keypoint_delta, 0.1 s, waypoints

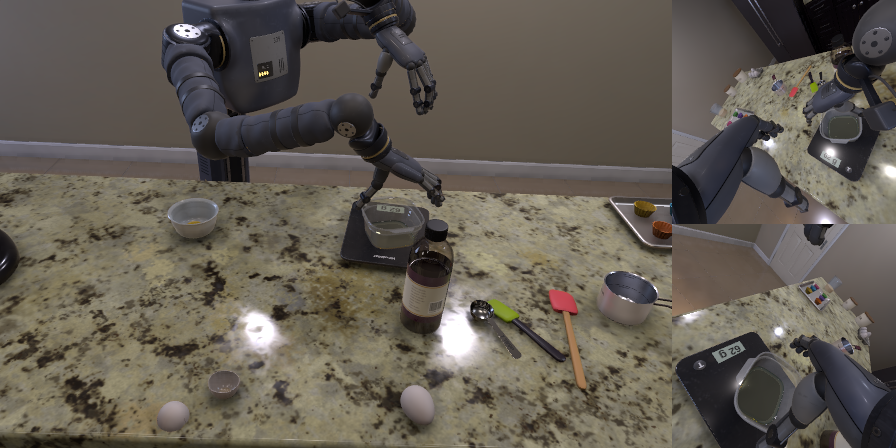R 137 522 845, 1 100 -1, 97 0 26, 96, tips 15 -29 113, 21 122 113, 4 123 115, -13 123 111, -29 119 90. L 137 368 991, 0 100 0, -77 0 64, 96, tips 15 12 123, 21 -106 124, 4 -106 125, -13 -107 122, -28 -104 102. Camera 617, 2 56 83, 100 -4 0

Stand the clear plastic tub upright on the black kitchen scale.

R500450500499499501499500501t500500500i500500500m500500500r500500500l500500499 L500500500
